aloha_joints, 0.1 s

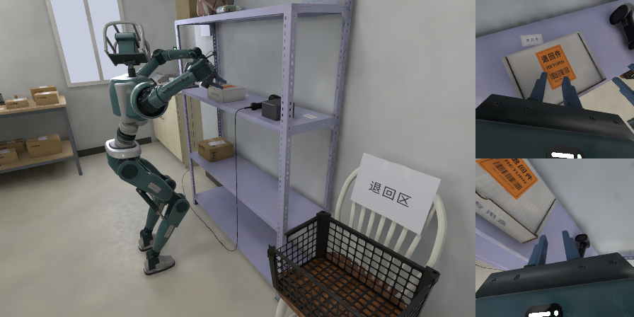R joints 128 42 -104 127 -122 86 28, 494 -159 1134, 87 -13 -47, 37 -45 81, 30. L joints 125 23 -103 90 -79 57 33, 550 -5 1141, 52 -39 -76, -59 -81 0, 30. Torso joints 334. Base. Camera -317 -1678 1406, 47 79 -40, 85 -52 -3
[2.186, 0.410, -1.792, 1.565, -1.371, 0.995, 0.572, 0.27, 2.239, 0.738, -1.816, 2.225, -2.135, 1.499, 0.485, 0.27, 0.334, 0.000, 0.000, 0.000]

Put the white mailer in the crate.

[2.205, 0.424, -1.819, 1.573, -1.387, 1.019, 0.647, 0.27, 2.246, 0.766, -1.810, 2.176, -2.055, 1.486, 0.545, 0.27, 0.334, 0.000, 0.000, 0.000]
